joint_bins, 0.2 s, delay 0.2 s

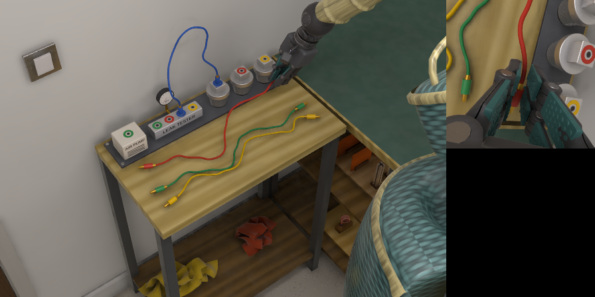R joints 133 2 20 97 5 -24 79, 806 19 94, 17 35 -92, 93 25 26, 12. Torso joints 574. Camera -449 558 1389, 62 -18 -76, -31 -95 -2

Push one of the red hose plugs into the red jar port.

126 141 139 138 139 153 128 0 128
